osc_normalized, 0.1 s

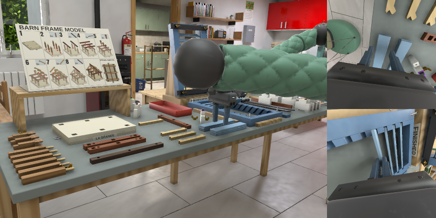R 792 36 74, 57 1 -82, 82 1 57, 7. L 573 332 59, 0 0 -100, 100 1 0, 46. Base. Camera -177 1186 364, 78 -58 -23, -59 -80 3

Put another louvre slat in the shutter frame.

[0.021, -0.001, -0.024, 0.000, 0.000, 0.000, 1.00, 0.001, 0.000, -0.031, 0.000, 0.000, 0.000, 0.16, 0.000, 0.000, 0.000]
